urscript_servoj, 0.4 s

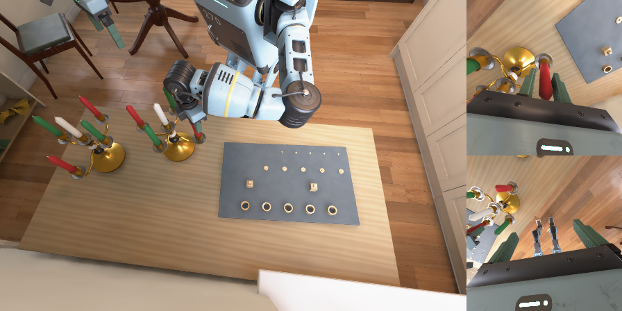R joints 125 21 -71 85 -79 114 -111, 490 -93 404, 0 0 -100, 0 -100 0, 110. L joints 105 48 -77 110 87 -99 -127, 468 228 213, 2 1 -100, 15 99 2, 32. Torso joints 445. Base. Camera 659 614 837, -29 -31 -91, -69 72 -3
servoj([2.1782, 0.3604, -1.2381, 1.4909, -1.3799, 1.9876, -1.9357]) # right
rq_move(0) # right
servoj([1.8276, 0.8358, -1.3488, 1.9280, 1.5128, -1.7247, -2.2205]) # left
rq_move(181) # left
set_torso([0.445])
set_base([0.000, 0.000, 0.0000])

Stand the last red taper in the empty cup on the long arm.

servoj([1.8842, 0.8253, -1.3075, 1.9170, 1.5751, -1.7910, -2.2139]) # left
set_base([0.000, 0.000, -0.0001])
